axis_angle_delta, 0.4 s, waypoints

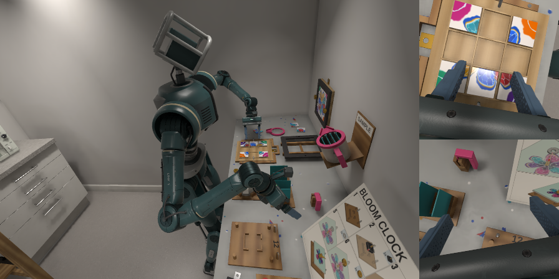R 431 -342 162, 53 24 -82, 42 -91 0, 110. L 310 220 78, 1 -48 -87, -100 -1 -1, 64. Base. Camera 353 -852 751, -24 82 -52, 97 18 -16

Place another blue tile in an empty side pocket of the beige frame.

right position: 0.0 0.0 0.0
left position: -1.4 -14.1 0.0; rotation: -1.00 -0.01 -0.05 2.1
base: 0.0 0.0 0.0
